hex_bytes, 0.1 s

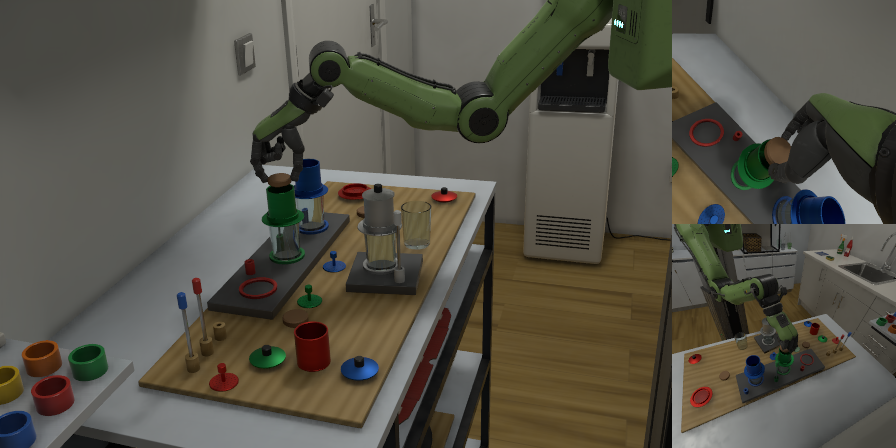R -137 513 1321, 0 100 0, -100 0 7, 24, tips 15 19 124, 15 73 125, 6 44 67, -10 42 60. Base. Camera 709, -3 42 91, 100 6 0

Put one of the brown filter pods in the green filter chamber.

7FF802827800800800E5A800800800800800800800800800800800800800800800
